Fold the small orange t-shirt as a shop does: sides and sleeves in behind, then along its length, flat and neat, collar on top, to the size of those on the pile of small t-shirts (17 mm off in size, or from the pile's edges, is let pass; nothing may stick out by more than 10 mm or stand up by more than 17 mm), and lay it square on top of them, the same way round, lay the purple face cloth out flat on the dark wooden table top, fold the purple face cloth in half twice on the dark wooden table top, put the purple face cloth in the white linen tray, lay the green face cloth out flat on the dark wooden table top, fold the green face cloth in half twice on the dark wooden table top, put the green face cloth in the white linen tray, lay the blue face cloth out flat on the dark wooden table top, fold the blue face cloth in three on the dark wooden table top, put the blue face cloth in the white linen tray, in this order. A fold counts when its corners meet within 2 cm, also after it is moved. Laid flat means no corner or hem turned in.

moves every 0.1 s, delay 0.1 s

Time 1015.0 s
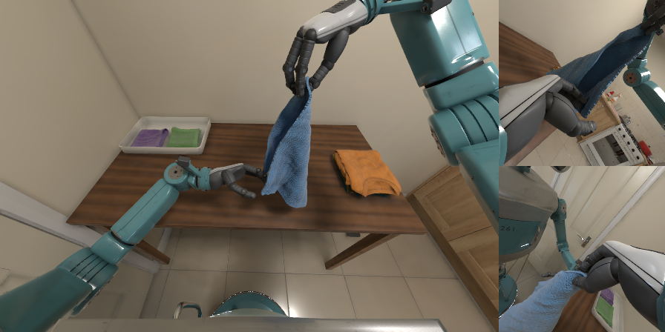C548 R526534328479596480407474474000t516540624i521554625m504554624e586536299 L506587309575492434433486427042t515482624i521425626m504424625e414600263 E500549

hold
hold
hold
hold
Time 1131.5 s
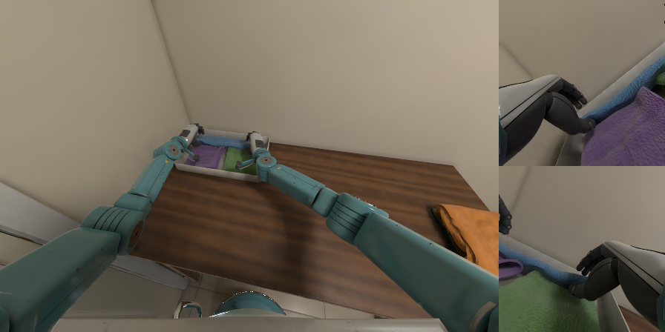C548 R500622389469572562514439578034t515523624i521571625m504572625e557585287 L445621401515580558486560421037t515479625i521427625m504427625e427589284 E500549

R499498495493500501500 L499498496493500501500m500497500
R499497495494500501500i500504500 L499497495494500501500
R499495494495500501500 L499495494495500501500
R499491495496500500500 L500491494496500501500
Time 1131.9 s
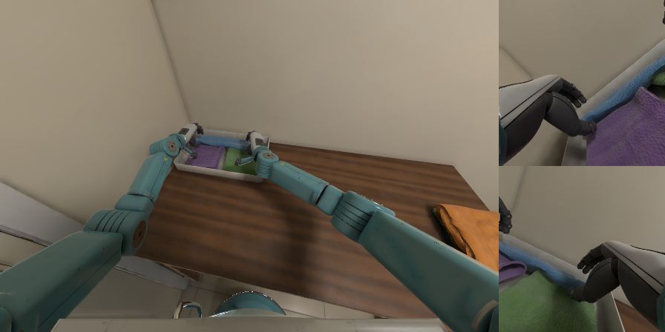C548 R500620386468577555516448584043t515518624i521576625m504576625e561584287 L444620398514585551485552416043t515482625i521424625m504424625e429590282 E500549

R499487496497500500500 L500487496497500501500
R500482497 L499482498
R500478498 L499478499
R500476499 L500476499
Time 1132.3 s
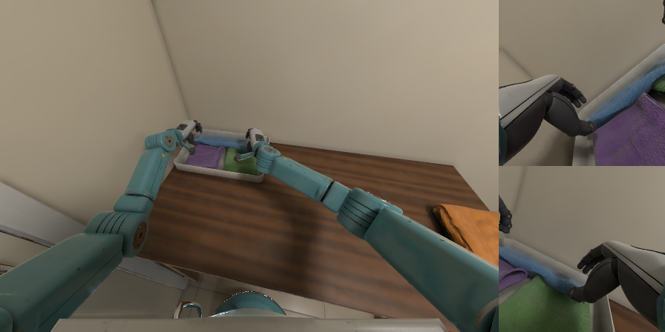C548 R499613385468579553516450585043t515518624i521576625m504576625e564583289 L444613397513587548484550415044t515482625i521424625m504424625e429591282 E500549

R500477500 L500477499
R500481500 L500481500
R500486500 L500486501
R500493500 L500492500
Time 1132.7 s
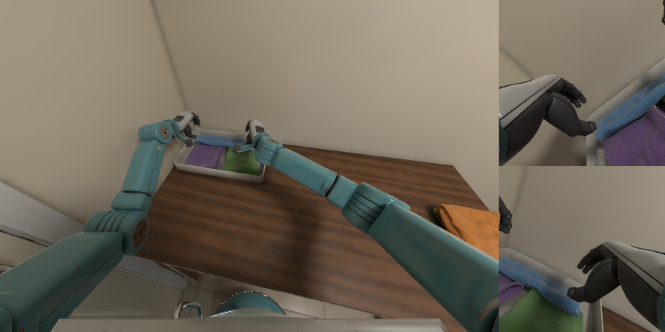C548 R499605385468579553516450585043t515518624i521576625m504576625e566580290 L444605397513587548484550415044t515482625i521424625m504424625e429590283 E500549

hold
hold
hold
R508500500499498499500t501497500i500502500m500502500e511495503
R517500499497495498500t501492500i500508500m500508500
